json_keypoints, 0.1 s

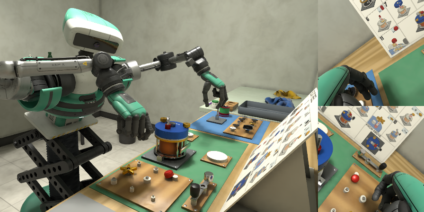R 561 -202 100, -1 0 -100, 100 2 -1, 17, tips 17 24 106, 17 68 107, 6 43 73, -10 40 65, -21 39 59. L 636 235 132, 0 0 -100, -100 -9 0, 29, tips 15 -24 124, 24 -69 125, 6 -69 125, -10 -40 66, -22 -40 59. Base. Camera 923 -683 356, -49 83 -25, 85 52 5
{"right": {"points": [561.8, -201.5, 220.1, 542.1, -202.0, 100.3, 579.2, -201.2, 99.9], "thumb": [16.6, 23.7, 105.9], "index": [17.2, 68.3, 107.0], "middle": [5.8, 43.4, 73.4], "ring": [-10.1, 40.4, 65.4], "little": [-21.2, 39.3, 59.1]}, "left": {"points": [636.2, 234.5, 252.2, 611.9, 232.4, 132.1, 660.9, 236.7, 132.2], "thumb": [14.9, -24.5, 124.2], "index": [23.7, -68.7, 125.0], "middle": [6.5, -68.6, 125.0], "ring": [-10.1, -40.1, 66.3], "little": [-21.8, -39.5, 59.2]}, "base": [0.0, 0.0, 0.000]}

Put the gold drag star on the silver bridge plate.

{"right": {"points": [561.1, -208.4, 186.4, 541.5, -208.9, 66.5, 580.2, -208.9, 66.4], "thumb": [16.8, 23.0, 106.8], "index": [16.5, 70.6, 107.6], "middle": [6.1, 43.5, 74.2], "ring": [-10.7, 40.5, 65.8], "little": [-21.4, 39.0, 59.3]}, "left": {"points": [636.3, 234.9, 252.0, 611.9, 232.9, 131.9, 661.1, 237.1, 132.0], "thumb": [15.1, -23.9, 124.9], "index": [23.7, -68.8, 124.9], "middle": [6.0, -69.1, 125.9], "ring": [-10.2, -40.2, 66.4], "little": [-21.2, -39.5, 58.4]}}
